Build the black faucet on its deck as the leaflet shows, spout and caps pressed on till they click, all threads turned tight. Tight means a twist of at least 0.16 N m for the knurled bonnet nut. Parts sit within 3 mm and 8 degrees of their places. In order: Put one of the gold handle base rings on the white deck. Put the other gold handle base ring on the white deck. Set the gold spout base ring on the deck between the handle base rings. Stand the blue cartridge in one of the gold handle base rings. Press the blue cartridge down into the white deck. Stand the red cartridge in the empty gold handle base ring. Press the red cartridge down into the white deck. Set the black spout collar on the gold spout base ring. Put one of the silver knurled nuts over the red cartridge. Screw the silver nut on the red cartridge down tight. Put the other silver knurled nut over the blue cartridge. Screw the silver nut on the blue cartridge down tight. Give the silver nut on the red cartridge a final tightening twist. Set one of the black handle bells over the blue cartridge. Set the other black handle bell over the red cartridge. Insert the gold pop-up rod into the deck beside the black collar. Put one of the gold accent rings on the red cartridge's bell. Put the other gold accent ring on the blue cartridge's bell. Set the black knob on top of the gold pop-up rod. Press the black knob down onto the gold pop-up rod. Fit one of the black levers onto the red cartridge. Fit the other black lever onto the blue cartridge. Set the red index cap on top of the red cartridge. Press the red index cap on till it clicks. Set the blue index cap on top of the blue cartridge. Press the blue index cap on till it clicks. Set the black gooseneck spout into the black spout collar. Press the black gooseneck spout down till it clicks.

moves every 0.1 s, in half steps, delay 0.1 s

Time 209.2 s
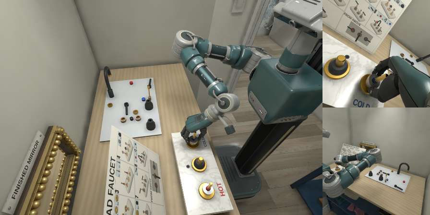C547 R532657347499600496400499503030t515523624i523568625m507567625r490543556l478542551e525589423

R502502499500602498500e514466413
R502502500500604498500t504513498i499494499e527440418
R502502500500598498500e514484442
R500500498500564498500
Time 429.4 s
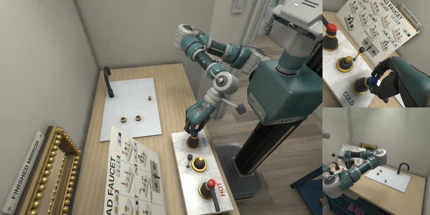C547 R533642348498600499411497454018t515530624i524564626m506563625r490540566l478539559e528587437

Rt500503499i500495499m500499499
Rr500500498l501501498
Rt500504499i500496500r500500497
Rl501500497
R502498499r500500497l500500498
R502496499r500501498
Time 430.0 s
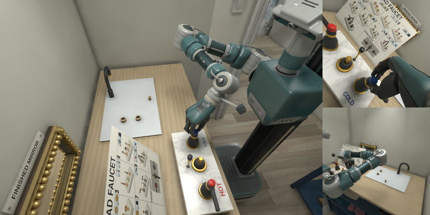C547 R533642348498600499411497454017t515530624i524563626m506563625r490540563l479540557e528587437

R502496499r500501498l500501499
R502494499
Rm500498500
hold
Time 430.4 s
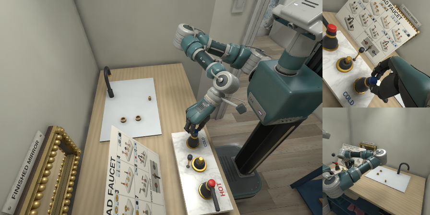C547 R533641348498600499411498454017t515531624i524563626m506563625r490541561l479540555e528587437

Ri499496499
hold
Ri499497499
Rt500501500i500499500m500499500
Rt500499500i500501500m500501500
Ri500502500m500502500
Rt500498500i500502500m500503500
Rt500497500i500503500m500503500
Rt500496500i500504500m500504500
Ri500504500m500504500r500500502l500500502
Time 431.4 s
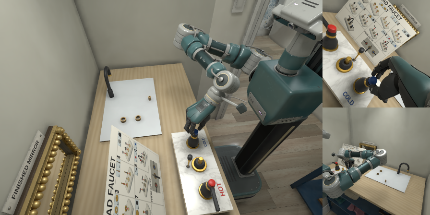C547 R533641348498600499411497454023t515528624i524566626m507565625r490541561l479540555e528587437

Rt500498500
hold
R502498499t500499500i500500499r500500502l500500502
R502490499r500500502
R502478499r500500502
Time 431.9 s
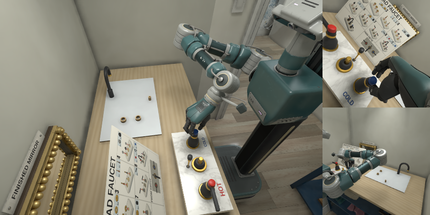C547 R533641348498600499411498454028t515526624i524569626m507569625r490541563l478540557e528587437

R502466499r500500502l500499501e509476506
R502460499r500499501
R502464499
R502472499
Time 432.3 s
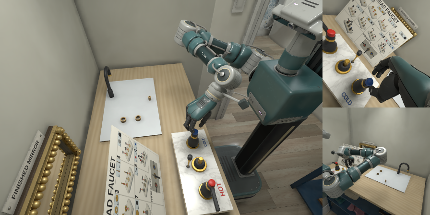C547 R533635348498600499411497454029t515525624i524569625m507569625r490541566l478539559e530583438

R502482499l501500500
hold
hold
hold
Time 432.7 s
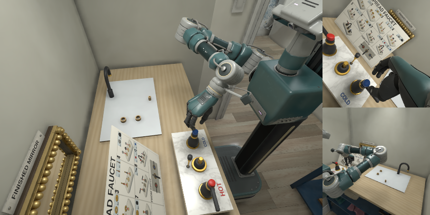C547 R533631348498600499411497454029t515525624i524569625m507569625r490540566l479539559e530581439

R503498497
R503490497e500490500
R502478499e500478502
R502466499e500466502
R502456499e500460502
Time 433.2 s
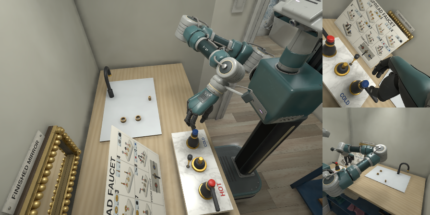C547 R533627348498600499411497454029t515525624i524569625m507569625r490540566l479539559e530578438

R500446498e501454502
R500444498e501452502
R502448499e501452502
R503452497e500454502
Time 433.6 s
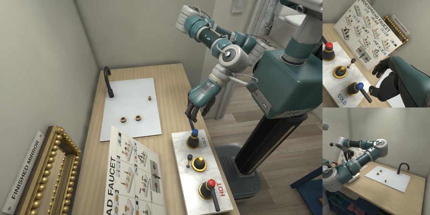C547 R532617348498600499411497454029t515525624i524569625m507569625r490540566l479539559e531569439

R503454497e500456502
R502458499e500460502
R502458499e500460502
R502460499e500460502
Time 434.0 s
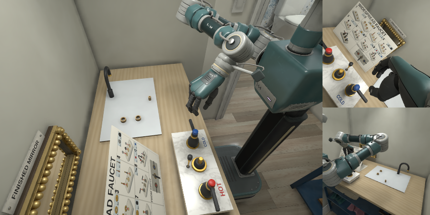C547 R533608348498600499411497454029t515525624i524569625m507569625r490540566l479539559e531560439

R503458497e500458502
R504460499e500460502
R502458499e500460502
R502458499e500460502
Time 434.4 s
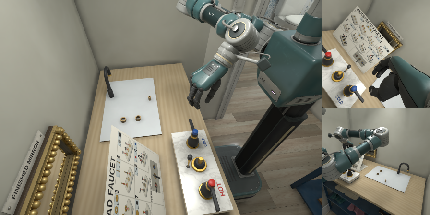C547 R533599348498600499411497454029t515525624i524569625m507569625r490540566l479539559e531551439

R503456497e500458502
R503456497e500458502
R502458499e500460502
R502458499e500460502
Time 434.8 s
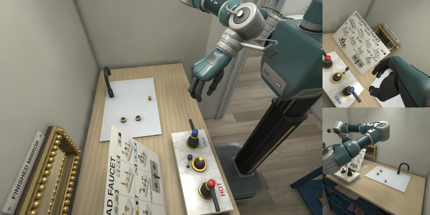C547 R533590348498600499411497454029t515525624i524569625m507569625r490540566l479539559e531542439

R502460499e500460502
R502466499e498462501
R503476497e498472501
hold
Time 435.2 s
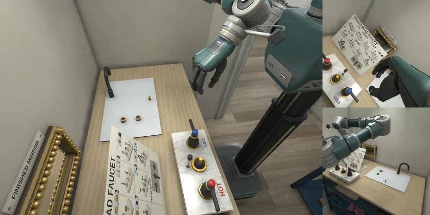C547 R532583348498600499411497454029t515525624i524569625m507569625r490540566l479539559e531534439

hold
hold
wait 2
R504498499 B500499500
B500494500
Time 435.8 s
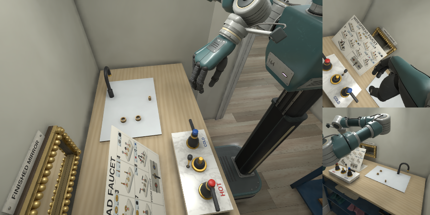C547 R532582348498600499411497454029t515525624i524569625m507569625r490540566l479539559e531532438

B500483500
B500470500
B500459500
B501454500
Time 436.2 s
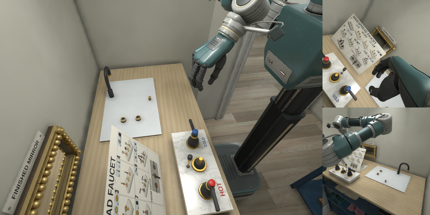C547 R532582352498600499411498454029t515525624i524569625m507569625r490540566l479539559e530532444

B501453500
B500457500
B500464500
B500476500
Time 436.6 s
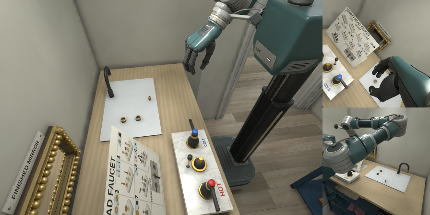C547 R529582373498600498411497454029t515525624i524569625m507569625r490540566l479539559e527532463

B500489500
hold
hold
hold
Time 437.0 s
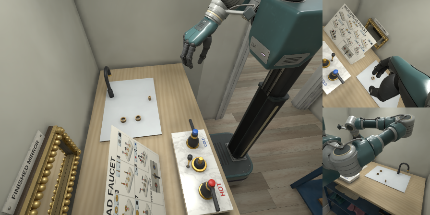C547 R529582379498600498411497454029t515525624i524569625m507569625r490540566l479539559e526532469

hold
hold
hold
hold
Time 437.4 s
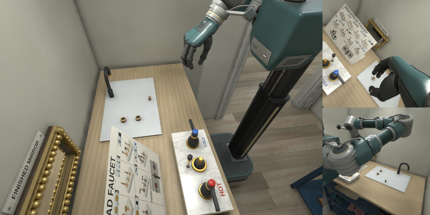C547 R529582378498600499411497454029t515525624i524569625m507569625r490540566l479539559e527532469

hold
hold
hold
R493504504m500499499
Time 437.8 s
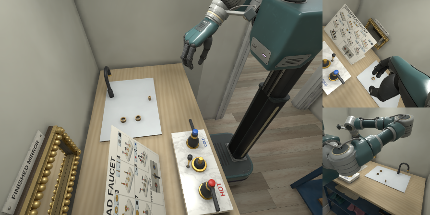C547 R529582378498600499411497454029t515525624i524569625m507569625r490540566l479539559e527532469

R480508514502502500500t501507499i499497500m500496499r500500499l500500499
R461518528502504500500t500501500i500499500m500499500r500500501l500500501
R442524538502506500500t501506499i499497500m500497500r500501500l500499500
R425530548501506502500t500497501i500500501m500502501r500500501l500500501
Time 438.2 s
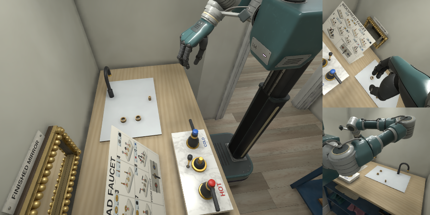C547 R525584381498600499411498455023t515529624i524567625m507566625r490540565l479539559e527534473

R417534555503508503500
R414536558503508503500i500501500e516532555
R413536557503508503500
R413536557503508503500
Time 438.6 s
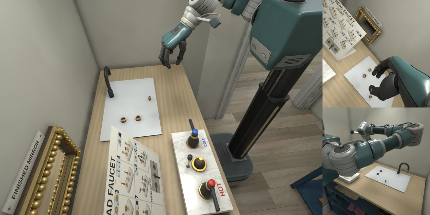C547 R508591393497600501408498460026t515526624i523567626m507568626r490540566l479539560e529541485

R413536557504508501500
R413536557504508501500
R413534557505508503500e511522525
R415536556505508503500e508518518
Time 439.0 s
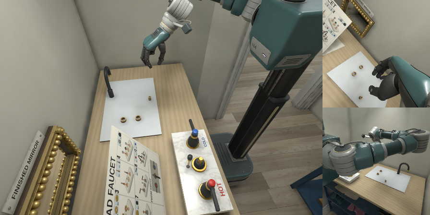C547 R489598405497600504406498465027t515526625i523568625m507568626r490540566l479539560e532548493

R413534556503508503500e507520516
R413536557503508503500e502524509
R413534557503508503500e499524504
R413536557503508503500e497518497
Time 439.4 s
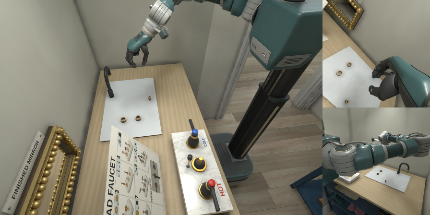C547 R470606418495600508405498470027t515526625i523568625m507568626r490540566l479539560e533552496

R413536557503510503500
R413534557503510503500
R413534556504508501500
R413534556503506503500
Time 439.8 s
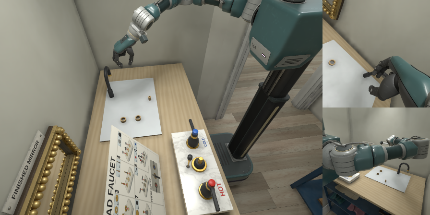C547 R452614431495599510403498477027t515526625i523568625m507568626r490540566l479539560e532556494

R413536556503508503500
R413534556503508503500
R413532554503508503500
R425528546503508503500e475526441
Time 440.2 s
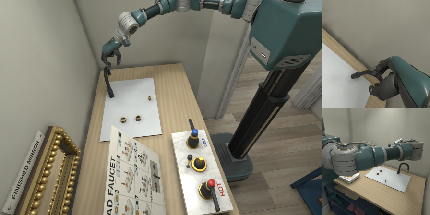C547 R433621443496599513402498482027t515526625i523568625m507568626r490540566l479539560e528562487

R440524537504506501500e474522434
R460514523
R479508511501502502500
R493502504
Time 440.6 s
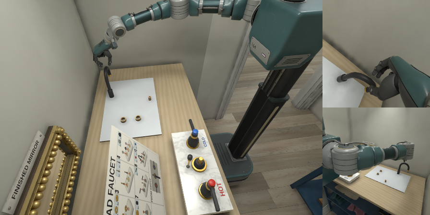C547 R420627452496599515401499486027t515526625i523568625m507568626r490540566l479539560e523566476

hold
hold
hold
hold
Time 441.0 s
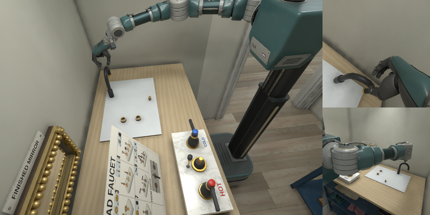C547 R419627453495599516401497486027t515526625i523568625m507568626r490540566l479539560e523567475

hold
R505496495
hold
hold
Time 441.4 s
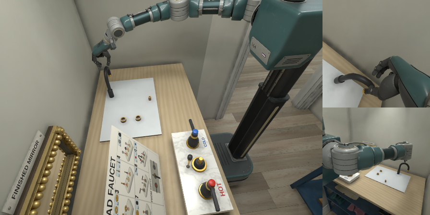C547 R419627452495599516401497486027t515526625i523568625m507568626r490540566l479539560e523567475

hold
R505510495502500499500
R506524493
R506534491
R505532497
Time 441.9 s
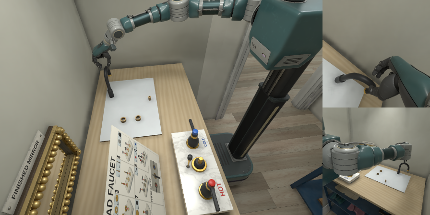C547 R419629452496599517401498486027t515526625i523568625m507568626r490540566l479539560e523568473

R504526499
R504518499
R505508497
hold
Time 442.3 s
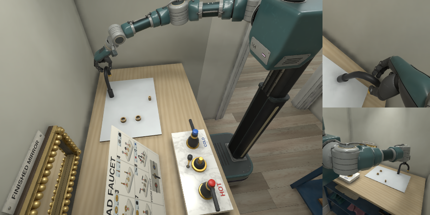C547 R419635452496599517401498486027t515526625i523568625m507568626r490540566l479539560e522571472

hold
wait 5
Rt500506500i500495500m500494500
hold
Rt500506500i500495500m500494500
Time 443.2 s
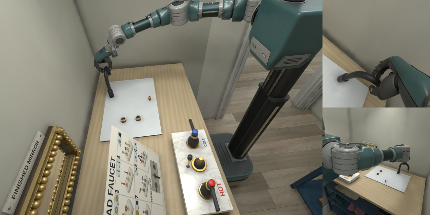C547 R419636452496599517401498486022t515529625i523565625m507565626r490540566l479539560e523571472

Rt500505500i500495500m500494500
R506498499t500504499i500498500m500497499
Rt501512496i499495498m499495497r500500498l500500498
Rt502519493i499493497m499492495r500500497l501500497
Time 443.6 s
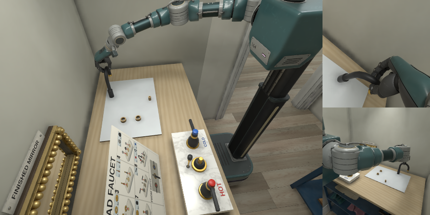C547 R419636452496599517401498486016t515531625i524562626m507562626r490540566l479539560e523571472

Rt502520493i499491497m499491496
Rt502520493i499490497m500490496r500500497l501501497
Rr500500497
Rr500500497l500500498
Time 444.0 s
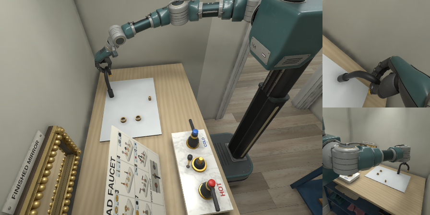C547 R419636452496599517401498486014t516533624i524562625m507562625r490540562l479540556e523571473

Rt501519493m499490496r500500497l500500498
hold
R506494493502500500500r500501497l500501498
R507488487508500502500
R506486485510500502500
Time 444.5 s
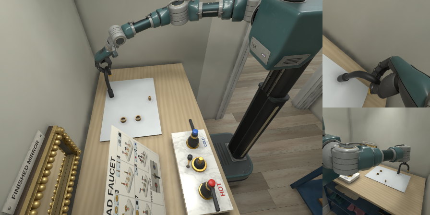C547 R419636452496598518401498486014t515533624i524562625m507562625r491540558l479541553e523571473

Rr499501498l500501498
R505492497
R506492499
Rr500502499
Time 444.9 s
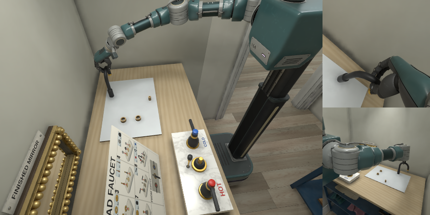C547 R419635450495598521401498486014t515533624i524562625m507562625r490541556l478542551e522570472

hold
R505486497
R505468497
R504452499
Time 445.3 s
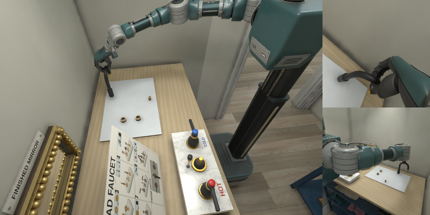C547 R419633450495598521401498486014t515533624i524562625m507562625r490543556l478542551e522570472

R504444499
R504442499
R505446497e497474497
R505458497
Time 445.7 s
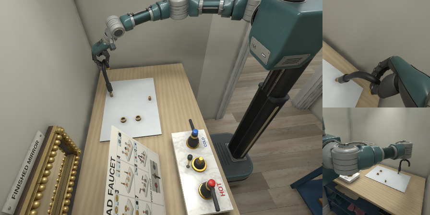C547 R419623450495598521401498486014t515533624i524562625m507562625r490543556l478542551e523565474

R505476497
hold
hold
hold
